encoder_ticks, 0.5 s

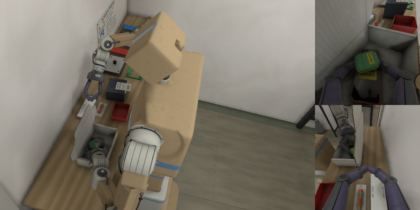R joints 53 51 -65 90 -58 20 122, 380 -183 165, 0 77 -64, 100 0 0, 0, tips 0 -6 146, 0 7 146. L joints 1 23 -50 100 -19 -25 106, 291 3 30, 38 -70 -60, -88 -48 0, 56, tips 0 36 146, 0 -36 147. Torso joints 643. Base. Camera -24 675 1242, 4 -65 -76, -97 -21 13
2648,2631,1313,3078,1385,2281,3440,0,0,-6,146,0,7,146,2063,2315,1480,3181,1836,1762,3250,56,0,36,146,0,-36,147,643,0,0,2048

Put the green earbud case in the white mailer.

2648,2631,1313,3077,1385,2281,3440,0,0,-4,144,0,3,145,2064,2313,1480,3180,1836,1761,3250,66,0,41,146,0,-42,147,643,0,0,2048
